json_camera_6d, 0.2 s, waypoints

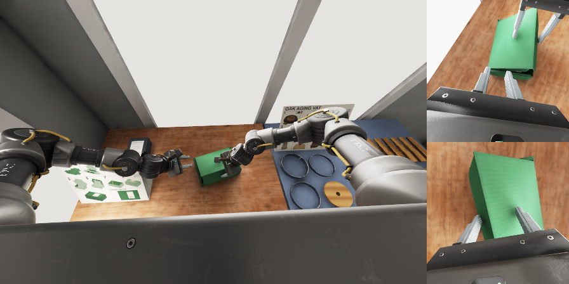R 41 141 780, -39 42 82, -32 -89 31, 75. L -127 98 726, 53 3 85, 32 92 -23, 32. Base. Camera 850, 0 -54 -84
{"right": {"position": [0.041, 0.141, 0.780], "rotation": [-0.862, 0.139, -0.488, -0.320, -0.895, 0.311], "gripper": 0.075}, "left": {"position": [-0.127, 0.098, 0.726], "rotation": [0.788, -0.389, -0.477, 0.317, 0.921, -0.228], "gripper": 0.032}, "base": [0.000, 0.000, 0.000]}

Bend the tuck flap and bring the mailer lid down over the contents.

{"right": {"position": [0.043, 0.157, 0.795], "rotation": [-0.880, 0.098, -0.464, -0.329, -0.832, 0.447], "gripper": 0.074}, "left": {"position": [-0.127, 0.097, 0.727], "rotation": [0.786, -0.389, -0.479, 0.316, 0.921, -0.229], "gripper": 0.032}, "base": [0.000, 0.000, -0.001]}
